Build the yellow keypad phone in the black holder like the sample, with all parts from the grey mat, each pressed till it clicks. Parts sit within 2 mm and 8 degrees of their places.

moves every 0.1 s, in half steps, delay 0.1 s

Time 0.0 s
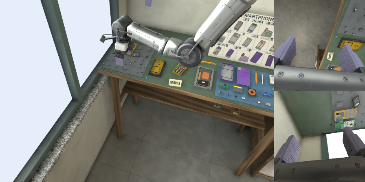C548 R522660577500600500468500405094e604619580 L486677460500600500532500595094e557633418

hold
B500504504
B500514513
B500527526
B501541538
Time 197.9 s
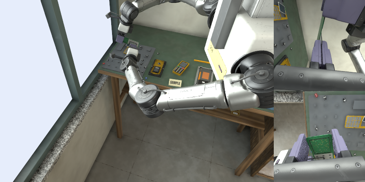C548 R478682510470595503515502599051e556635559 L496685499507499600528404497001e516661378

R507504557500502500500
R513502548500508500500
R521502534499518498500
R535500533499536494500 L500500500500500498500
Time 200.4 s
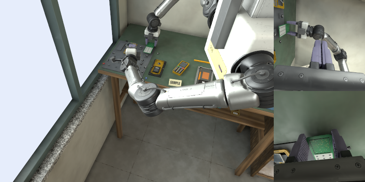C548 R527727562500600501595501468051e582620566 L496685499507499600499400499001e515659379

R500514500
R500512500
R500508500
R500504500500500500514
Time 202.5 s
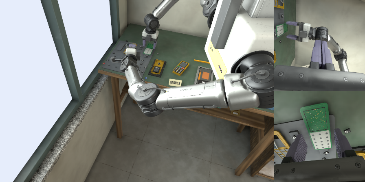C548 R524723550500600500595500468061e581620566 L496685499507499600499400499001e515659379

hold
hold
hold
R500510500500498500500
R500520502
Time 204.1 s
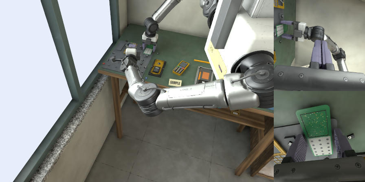C548 R524729550500600500595500468060e579624566 L496685499507499600499400499001e515659379

hold
hold
hold
R500482500
R500466498
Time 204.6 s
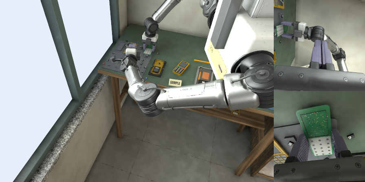C548 R524729550500600500595500468051e579624566 L496685499507499600499400499001e515659379

R503462488
R509470469
R516482440
R524494413
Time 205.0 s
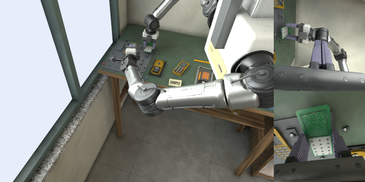C548 R524722547500600500595500468051e581620566 L496685499507499600499400499001e515659379

R529500394
R531500386
R531500386
R530502390
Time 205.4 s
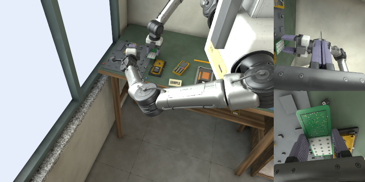C548 R530721526500600501595501468051e579623566 L496685499507499600499400499001e515659379

R524512405e470552487
R520522424
R510524455
R506522481
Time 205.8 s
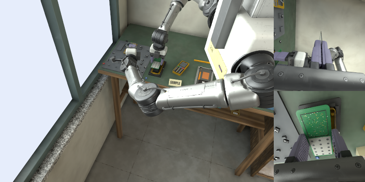C548 R534723506500600501595501468051e574634564 L496685499507499600499400499001e515659379

R503514497
hold
hold
hold
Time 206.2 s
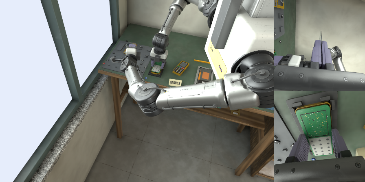C548 R535726504500600500595500468051e573638563 L496685499507499600499400499001e515659379

R500502500
R500506500
R500506500
R500504500
hold
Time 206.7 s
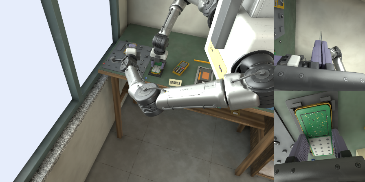C548 R535727504500600500595500468051e573638562 L496685499507499600499400499001e515659379

R500502500500500500514
R500502500500500500503
hold
hold
hold
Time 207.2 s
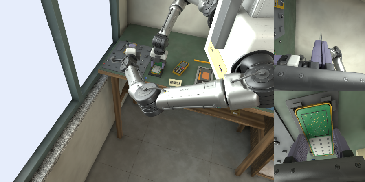C548 R535727504500600500595500468054e573638562 L496685499507499600499400499001e515659379

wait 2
R500496500
R500490500
R500490500
R500494500
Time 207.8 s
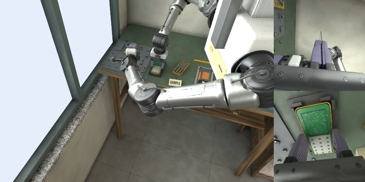C548 R535726504500600500595500468054e573637563 L496685499507499600499400499001e515659379

hold
hold
R500500500500500500474
hold
hold
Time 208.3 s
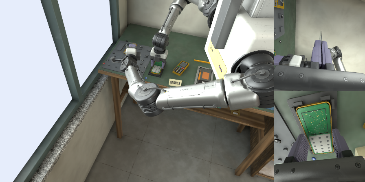C548 R535726504500600500595500468053e573637563 L496685499507499600499400499001e515659379

hold
hold
hold
hold
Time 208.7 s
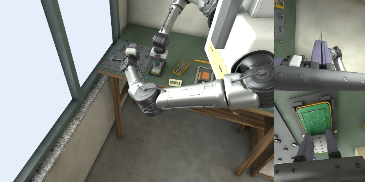C548 R535726504500600500595500468028e573637563 L496685499507499600499400499001e515659379

hold
R500506500
R500512500
R500516498
R500514498
R500512500
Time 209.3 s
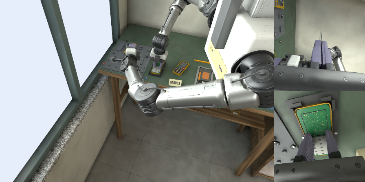C548 R535727504500600500595500468028e572638562 L496685499507499600499400499001e515659379

hold
hold
R500494508
R499476520500500500516
R492466535500502500500
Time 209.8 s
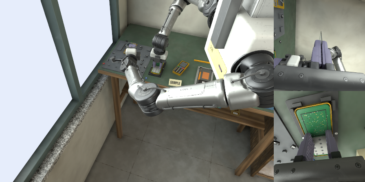C548 R535727504500600501595500468028e573638563 L496685499507499600499400499001e516659379

R480466549500504500500
R462478567500506502500
R443490585500510502500
R430498597500512502500
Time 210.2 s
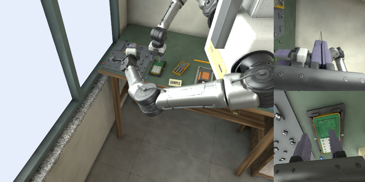C548 R531721514500600501594501466044e576629565 L496685499507499600499400499001e515659379

R426498598500514502500
R424498595501514504500
R425498593501514504500
R426500588501514502500
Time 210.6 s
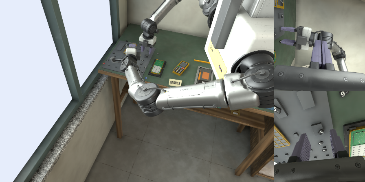C548 R517721535498600500590502457044e576626565 L496685499507499600499400499001e515659379

R423500583501514502500
R424500579501512502500
R426500573503512505500
R437504557503512503500
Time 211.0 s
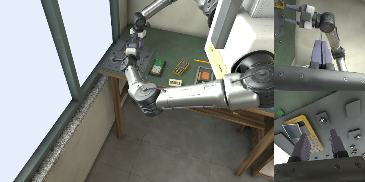C548 R501720553496600501586503449044e571631564 L496685499507499600499400499001e515659379

R449508535501510502500
R469512511
R485514492
hold
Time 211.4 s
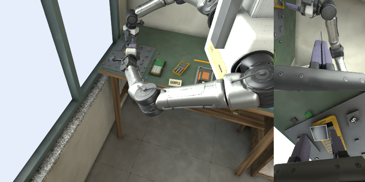C548 R491722561495600502582505443044e565637561 L496685499507499600499400499001e516659379

R499504496
hold
hold
R500502500499500494503
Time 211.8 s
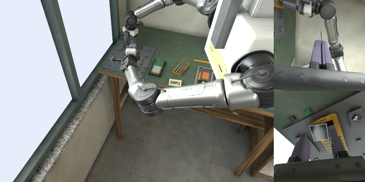C548 R490723560495600502582505443044e564638560 L496685499507499600499400499001e515659379

R498504500496498489500
R496510499
R498516500
R502518500
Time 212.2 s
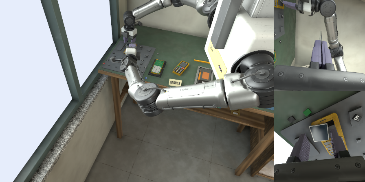C548 R489724560500600500583501444047e562640559 L496685499507499600500400499001e515659379

R502518500
R500514500
hold
R500502500
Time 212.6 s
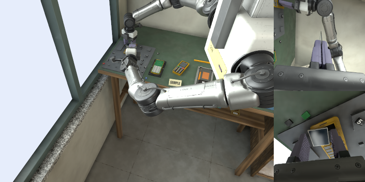C548 R490728560500600500583500444047e561642558 L496685499507499600499400499001e515659379

R500500500500500500483
hold
R500500500
hold
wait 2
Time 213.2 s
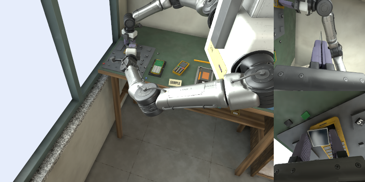C548 R490728560500600500583500444038e561642558 L496685499507499600499400499001e515659379

hold
hold
hold
hold
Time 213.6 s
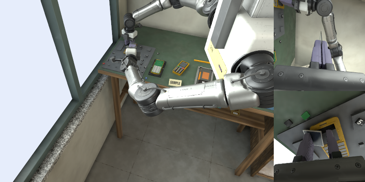C548 R490728560500600500583500444030e561642558 L496685499507499600499400499001e515659379

R500500500500500500517
hold
hold
hold
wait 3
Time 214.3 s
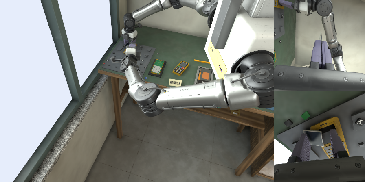C548 R490728560500600500583500444047e561642558 L496685499507499600499400499001e515659379

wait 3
R500488500
R500478500
R500474502
R500480500
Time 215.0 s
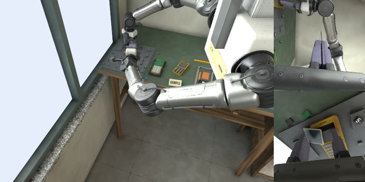C548 R490725560500600501583501444047e562641559 L496685499507499600499400499001e515659379

hold
R500496500
hold
R500500500
R500500500500502500508
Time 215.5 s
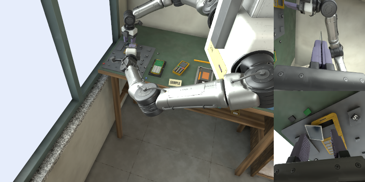C548 R490723560500600500583500444047e563639559 L496685499507499600499400499001e515659379

R500496500502512499500
R500490500505524497500
R498492501507546496500e492496498
R497496503512568494500e487502495
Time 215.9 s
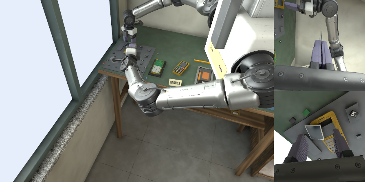C548 R490721560501600503575501434055e562639559 L496685499507499600499400499001e515659379

R498498501512584491500
R498500500513592487500
R498500500510594484500
R498500500508594483500
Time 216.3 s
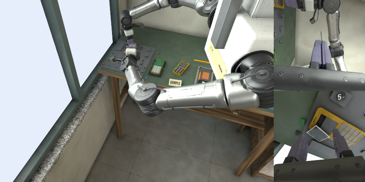C548 R489721560513599507524504403055e559641558 L496685499507499600499400499001e515659379

R499498498506594483500e470516481
R499500496504590482500
R499502496500576484500
R499504496499558487500
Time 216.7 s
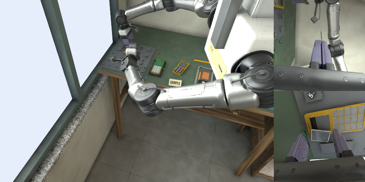C548 R489721560527596497460508409055e552645554 L496685499507499600499400499001e515659379

R500508498499534494500
R500508500500516498500
hold
hold
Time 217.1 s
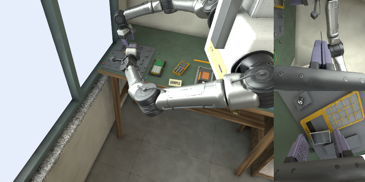C548 R489723560530595490441510420055e550647551 L496685499507499600499400499001e515659379

hold
hold
R502510500498500500500
R501520502
R501522502
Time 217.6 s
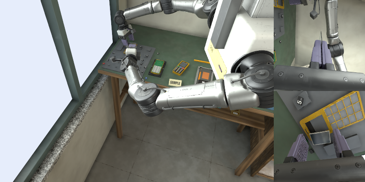C548 R489724560530595489441509420055e550648551 L496685499507499600499400499001e515659379

R500518502500498500500
R500514502
R500508500
hold
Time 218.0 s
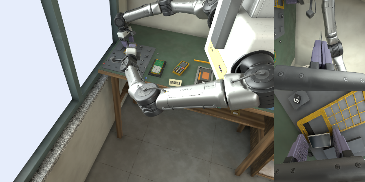C548 R489727560530595489442509419055e548650550 L496685499507499600499400499001e515659379

hold
R500500500500500500483
hold
hold
hold
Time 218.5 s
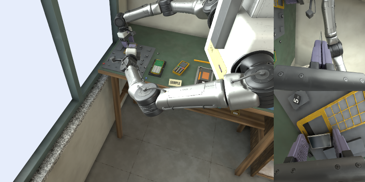C548 R489727560530595489442509419050e548650549 L496685499507499600499400499001e515659379

hold
hold
hold
R500500500500500500504
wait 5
R500484500
R501466496
